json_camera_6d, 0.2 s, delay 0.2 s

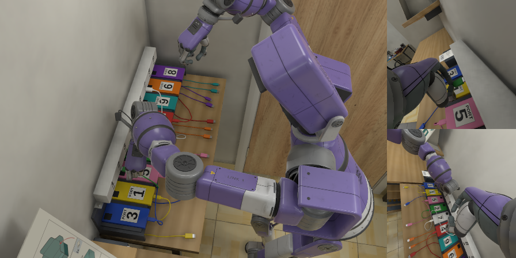R 2 -208 1146, 0 58 82, -81 48 -33, 4, tips 18 33 107, 18 61 108, 6 44 74, -10 40 66. L -199 145 1218, -12 59 80, 10 -80 60, 0, tips 17 -38 107, 19 -52 108, 7 -45 63, -11 -43 56. Base. Camera 2078, 0 -58 -82
{"right": {"position": [0.002, -0.208, 1.146], "rotation": [0.580, 0.665, -0.471, -0.815, 0.476, -0.331], "gripper": 0.004, "thumb": [0.018, 0.033, 0.107], "index": [0.018, 0.061, 0.108], "middle": [0.006, 0.044, 0.074], "ring": [-0.010, 0.040, 0.066]}, "left": {"position": [-0.199, 0.145, 1.218], "rotation": [-0.987, -0.152, -0.041, 0.098, -0.795, 0.599], "gripper": 0.000, "thumb": [0.017, -0.038, 0.107], "index": [0.019, -0.052, 0.108], "middle": [0.007, -0.045, 0.063], "ring": [-0.011, -0.043, 0.056]}, "base": [0.000, 0.000, 0.000]}

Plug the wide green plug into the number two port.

{"right": {"position": [0.001, -0.208, 1.146], "rotation": [0.580, 0.665, -0.471, -0.815, 0.476, -0.331], "gripper": 0.004, "thumb": [0.017, 0.033, 0.107], "index": [0.018, 0.062, 0.107], "middle": [0.006, 0.043, 0.074], "ring": [-0.010, 0.040, 0.066]}, "left": {"position": [-0.200, 0.141, 1.213], "rotation": [-0.987, -0.152, -0.042, 0.097, -0.795, 0.598], "gripper": 0.000, "thumb": [0.019, -0.052, 0.099], "index": [0.022, -0.039, 0.099], "middle": [0.007, -0.045, 0.063], "ring": [-0.011, -0.043, 0.056]}, "base": [0.000, 0.000, 0.000]}
